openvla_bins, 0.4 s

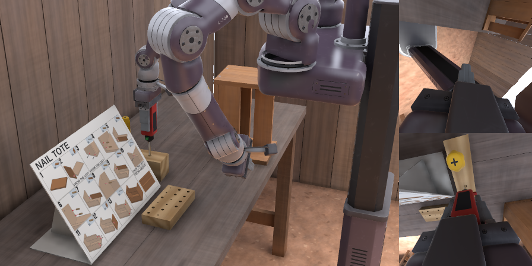R -162 -29 1767, -1 91 42, 34 -39 85, 46. L 121 82 1380, 33 29 90, 20 -95 24, 0. Base. Camera 1663, 0 -91 -42

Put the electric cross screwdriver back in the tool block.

128 147 136 128 128 128 98 128 128 128 128 128 128 0 128 128 128
